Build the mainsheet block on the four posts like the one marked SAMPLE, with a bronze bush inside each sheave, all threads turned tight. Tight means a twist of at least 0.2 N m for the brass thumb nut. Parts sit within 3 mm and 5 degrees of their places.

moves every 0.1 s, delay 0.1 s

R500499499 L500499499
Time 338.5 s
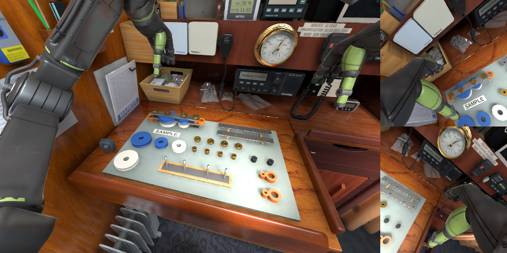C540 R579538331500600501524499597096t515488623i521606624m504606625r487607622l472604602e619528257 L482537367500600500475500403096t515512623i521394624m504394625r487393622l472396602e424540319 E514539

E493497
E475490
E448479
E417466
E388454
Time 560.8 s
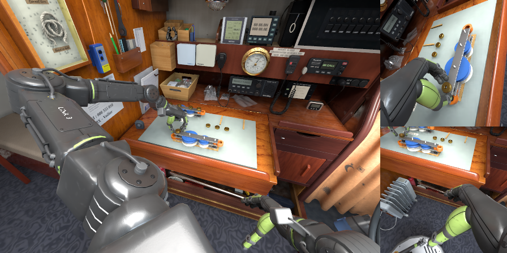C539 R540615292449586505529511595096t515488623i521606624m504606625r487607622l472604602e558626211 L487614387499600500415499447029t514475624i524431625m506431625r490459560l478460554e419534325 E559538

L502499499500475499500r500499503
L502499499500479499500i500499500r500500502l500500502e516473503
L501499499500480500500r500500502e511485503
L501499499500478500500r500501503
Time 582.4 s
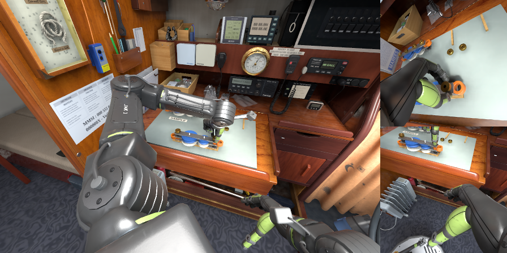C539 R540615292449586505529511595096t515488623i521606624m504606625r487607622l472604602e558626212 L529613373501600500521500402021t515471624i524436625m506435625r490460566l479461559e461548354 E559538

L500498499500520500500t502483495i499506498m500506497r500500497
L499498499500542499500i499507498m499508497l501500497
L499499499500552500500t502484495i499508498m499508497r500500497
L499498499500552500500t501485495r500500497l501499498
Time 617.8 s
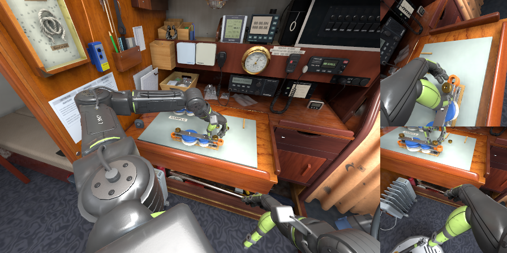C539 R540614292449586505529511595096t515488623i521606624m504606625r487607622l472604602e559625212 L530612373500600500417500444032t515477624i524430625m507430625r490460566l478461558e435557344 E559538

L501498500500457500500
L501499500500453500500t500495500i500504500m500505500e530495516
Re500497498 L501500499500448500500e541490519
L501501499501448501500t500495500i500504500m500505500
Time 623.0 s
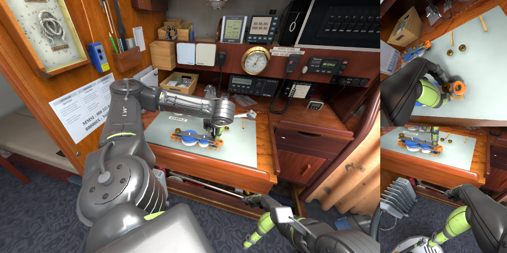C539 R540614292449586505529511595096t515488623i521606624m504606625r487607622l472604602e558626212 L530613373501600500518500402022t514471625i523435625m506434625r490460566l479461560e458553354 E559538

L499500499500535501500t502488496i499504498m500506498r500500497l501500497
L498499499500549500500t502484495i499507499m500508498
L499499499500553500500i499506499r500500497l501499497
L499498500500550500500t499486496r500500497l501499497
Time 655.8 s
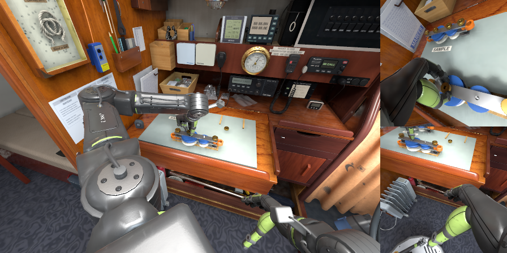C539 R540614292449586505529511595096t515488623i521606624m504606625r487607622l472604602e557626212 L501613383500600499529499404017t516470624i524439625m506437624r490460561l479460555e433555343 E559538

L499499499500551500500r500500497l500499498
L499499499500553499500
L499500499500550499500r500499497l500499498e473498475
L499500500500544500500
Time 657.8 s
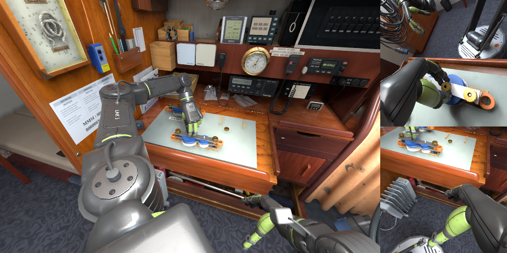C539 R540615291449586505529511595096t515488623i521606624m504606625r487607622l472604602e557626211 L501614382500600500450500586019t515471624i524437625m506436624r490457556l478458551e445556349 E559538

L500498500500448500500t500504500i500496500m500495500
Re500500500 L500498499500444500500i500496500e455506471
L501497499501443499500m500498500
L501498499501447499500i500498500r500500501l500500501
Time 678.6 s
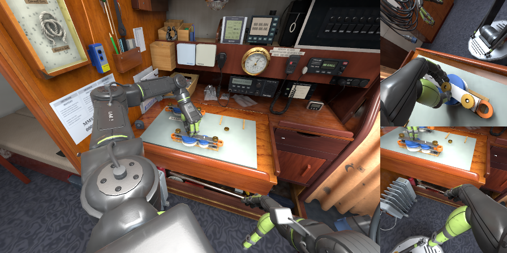C539 R540615291449586505529511595096t515488623i521606624m504606625r487607622l472604602e558626211 L501614382501600500454501589017t515470624i523437625m506438626r490457556l478458551e446557349 E559538

L500497499500488501500t500499500i500499500m500499500
L500497499501461501500t500502500i500497500m500497500
L500497499501447501500t500504500i499495500m500495500
L499497498500443500500e454497472
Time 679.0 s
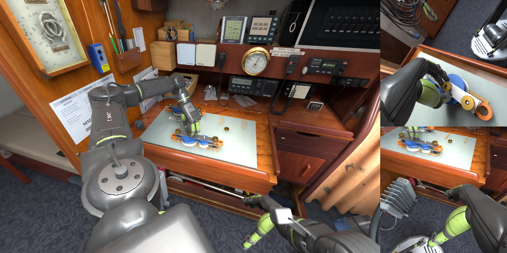C539 R540615291449586505529511595096t515488623i521606624m504606625r487607622l472604602e558626211 L501614383500600500421500561023t514472624i523434625m506435626r490458556l478458551e436556344 E559538

L499498498500443500500i500498500
L500499499500447500500t500502500i500499500m500497500r500501502l500501501
L500499499500452500500i501499500r500501506l501502505e474491476
L500499498500458499500r500501505l500502504
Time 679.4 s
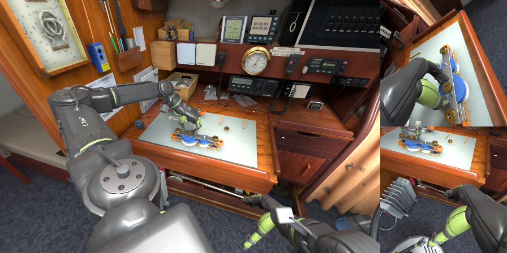C539 R540614292449586506529511595096t515488623i521606624m504606625r487607622l472604602e559626212 L501613383500600500401500487029t514475624i523432625m506431626r490459558l478459552e422553333 E559538

L501498499501463499500i500499500l501502506
L501499499500467500500t501501500r500500502
L501499499500469500500r500500502l501501504e497493496
L500500499500469500500r500500502l500500502
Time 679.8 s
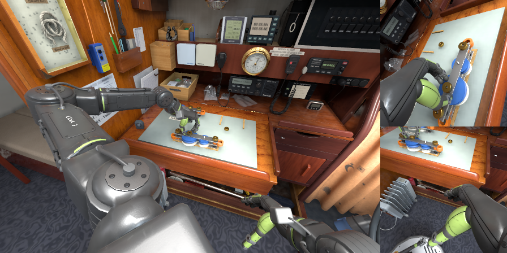C539 R540615292449586505529511595096t515488623i521606624m504606625r487607622l472604602e558626212 L501613382500600500419500441030t515476624i523431625m506430626r490459562l479461558e419548329 E559538

L500499499500467500500r500500502
L501499499499463501500r500500502
L502499500500459500500m500502499r500501502e512510514
L501500500501453500500t500496500i500504500m500506499
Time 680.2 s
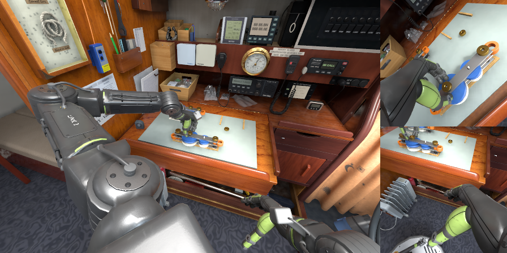C539 R540615292449586505529511595096t515488623i521606624m504606625r487607622l472604602e558626211 L501614382500600499461499408030t515476624i523431625m506431626r490459565l479461559e421550332 E559538

L501500500500447500500
L501501500500447501500m500504500
L501501500500453501500t500497500i500504500m500503500
L501500499500467501500t500497500
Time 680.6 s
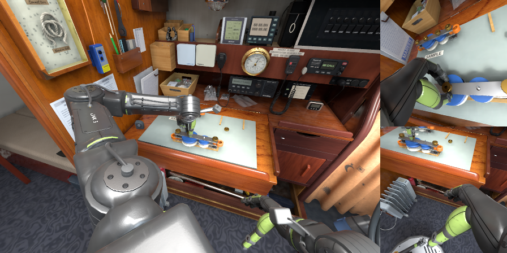C539 R540616292449586505529511595096t515488623i521606624m504606625r487607622l472604602e558626211 L501614382501600500533500406022t515473624i523435625m506436625r490460566l479461559e434554343 E559538

Li500501500m500501500
Lt501491498i500502499m500503499r500499498l500499498
Lt502487496i499504498m500506497r500500497l501500497
Li499505498l501499497
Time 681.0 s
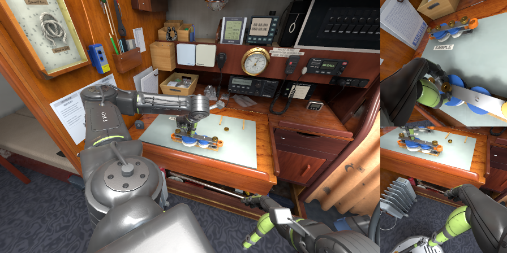C539 R540615292449586505529511595096t515488623i521606624m504606625r487607622l472604602e558626211 L501615382500600500545500410018t515470624i523437625m506437625r490460564l479461558e437555345 E559538

L500499499500510500500t501486496i499507498m500508497r500500497l501499497
L500499499500526500500r500500497
L500498499500542500500l500500498
L500499499500552500500t501486496r500500497l500500498e462490470
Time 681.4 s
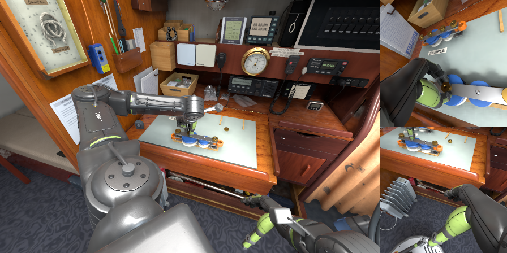C539 R540615292449586505529511595096t515488623i521606624m504606625r487607622l472604602e558626211 L501615382500600499511499401017t516470624i523437625m506438624r490460561l479460555e430553340 E559538

L500499499500553499500t501485495i499507498l500500498
L500499498500549499500r500499497l500499498
L500499499500543499500l500499498
L501499499500537499500t500486496
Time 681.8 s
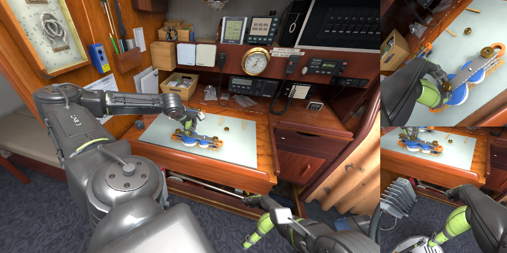C539 R540615292449586505529511595096t515488623i521606624m504606625r487607622l472604602e558626211 L501614382500600500443500418017t516469623i524437625m506438625r490459557l479459552e420548330 E559538

L501499499500534499500r499499499l500499499e498499497
L501498499500532499500
L500499499500531500500
L501499499500532500500r500498499
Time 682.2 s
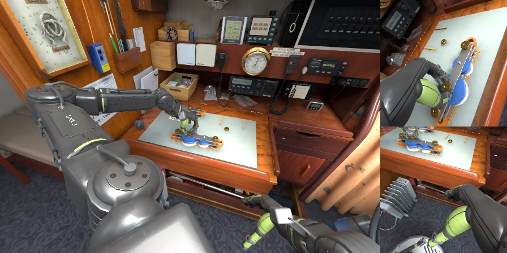C539 R540615292449586505529511595096t515488623i521606624m504606625r487607622l472604602e558626211 L501614382501600500412500453017t516469624i524437625m506438625r490458557l478458551e419548330 E559538

L501499499500536500500
L501499499501540500500
L501499499501546500500
L501499499500552500500
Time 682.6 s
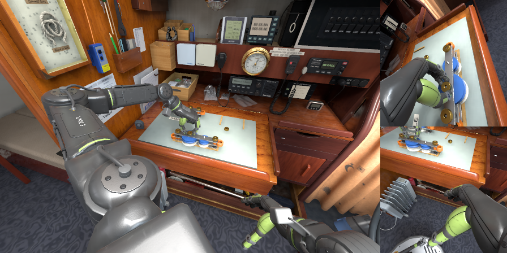C539 R540615292449586506529511595096t515488623i521606624m504606625r487607622l472604602e558626211 L501614383500600500400500510017t516469624i524437625m506438625r490457556l478458551e425553336 E559538

L501499499500557500500
L500498498500559500500
L500498498500555500500
L500499499500547500500t499486496
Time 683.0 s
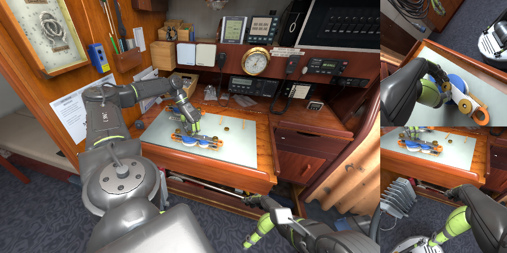C539 R540615291449586505529511595096t515488623i521606624m504606625r487607622l472604602e558626211 L501614382501600500440501580017t516470624i524437625m506438625r490457556l478458551e442557348 E559538

L500498498500522500500t499493498i500503499m500503499
L500497498501488501500t500501500i500499500m500499500
L499497498501461501500t500502500i500497500m500497500
L499496499500447500500t500504500i500495500m500496500
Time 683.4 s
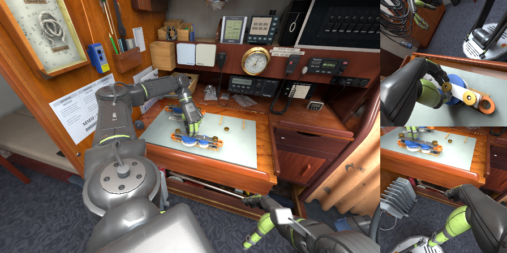C539 R540615291449586505529511595096t515488623i521606624m504606625r487607622l472604602e558626211 L501614382501600500435500576021t515472624i524436625m506436625r490457556l478458551e441556347 E559538

L499497499500442500500t501503500m500496500e454495472
L499498498500442500500i500498500m500496500
L500499498500446500500t500502500i500499500m500497500r500500503l500500503
L500498499500452500500i500499500m500498500r500503506l501502505e474490476
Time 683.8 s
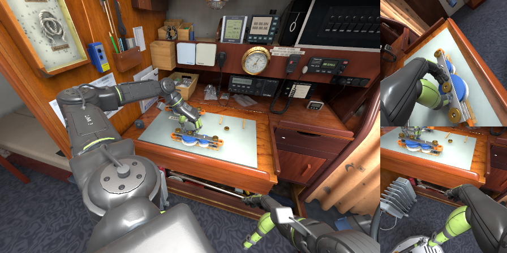C539 R540614291449586505529511595096t515488623i521606624m504606625r487607622l472604602e559626212 L501613382500600500400500504028t516475624i524432625m507432625r490457556l478458552e424552335 E559538

L501499499501458500500r500502504l501503504
L501499499501463499500t499501500i500499500m500499500r500502506l501502504
L501499499500467499500r500501505l500501504
L501498499500469500500e496492495
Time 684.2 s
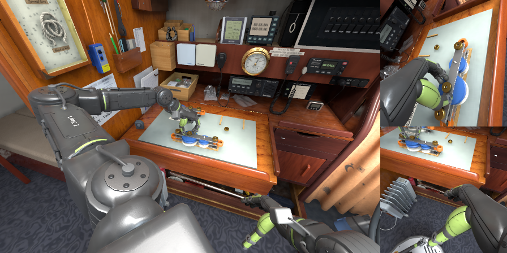C539 R540615292449586505529511595096t515488623i521606624m504606625r487607622l472604602e558626211 L501614382501600500413501450030t515476624i524431625m507430625r490460564l479461558e419548330 E559538

L501499499500469500500
L500499499500468500500
L500500499500464501500
L501499500500458500500
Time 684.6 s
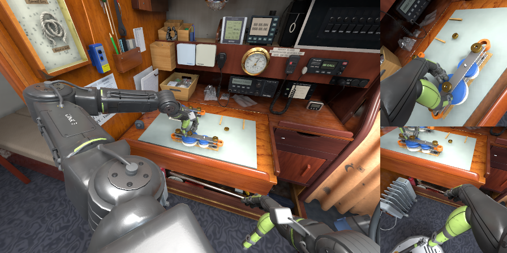C539 R540615292449586505529511595096t515488623i521606624m504606625r487607622l472604602e558626211 L501614382500600500446500416031t515476624i524431625m507430625r490460566l478461559e420547330 E559538

L502499500500452500500t500496500i500503500m500504500
L501500500500447500500
L501500500500447500500m500504500
L501501500500452501500t500497500i500503500m500504500
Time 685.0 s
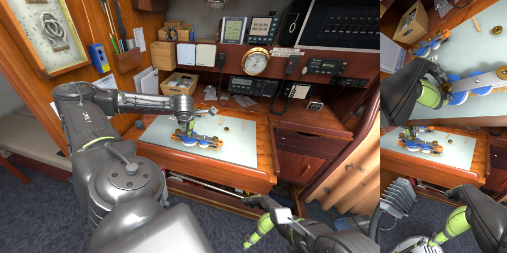C539 R540615292449586505529511595096t515488623i521606624m504606625r487607622l472604602e558626211 L501614382502600500517499401024t515473624i524434625m507434625r490460566l478461559e430552341 E559538

L501501499500478501500t500497500
L500500499500512501500t500501500i500503500m500503500
L499499499499537501500t500498499i500499500m500501499e471491480
L499499498499550500500t500492498i499501500m500503499r500499498l501500498
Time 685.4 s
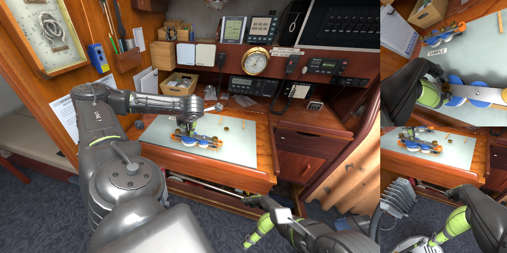C539 R540615292449586505529511595096t515488623i521606624m504606625r487607622l472604602e558626211 L501615382500600500512499401021t515473624i524436625m506437625r490460566l478461559e430552340 E559538

L500499498500553499500t501485496i499504499m499506498r500500497
L500499498500550500500t501485496i499506498m499507497l501500497
L500499499500543500500t500486496i499508498m500508497r500500497
L501499500500538499500m500509497r500500497l501500497e491496490
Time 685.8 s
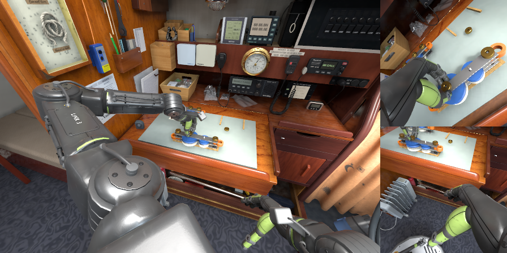C539 R540615292449586505529511595096t515488623i521606624m504606625r487607622l472604602e558626211 L501615382499600499444499417017t516468623i524436625m506437625r490460563l479461557e420547331 E559538

L501498500500533498500
L501498500500530499500r500500497l500500498
L501499499501530499500m500508497l500500498
L501499499501531500500
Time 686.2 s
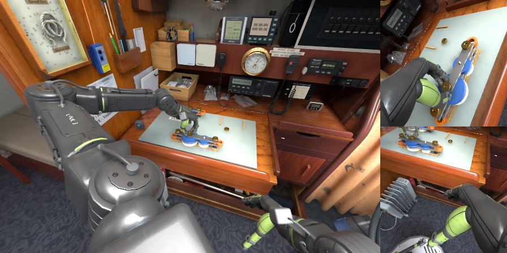C539 R540615292449586505529511595096t515488623i521606624m504606625r487607622l472604602e558626211 L501615382501600500413500451017t516469624i523436625m506438625r490460559l479461554e419547330 E559538

L501498499500533500500r500499498l500499498
L501498499500537500500
L501499499500544500500
L501499499500550500500t499487496r499499499l500499499
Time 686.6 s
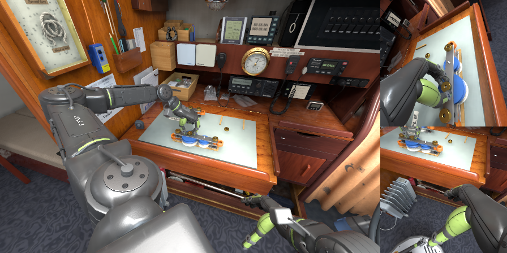C539 R540615292449586505529511595096t515488623i521606624m504606625r487607622l472604602e558626211 L501615383500600500400500504017t516469624i523436625m506438625r491459557l479460552e424552335 E559538

L501498499500554500500
L501498499500557499500
L501499499500554499500r500499499l500499499
L501498498500547500500
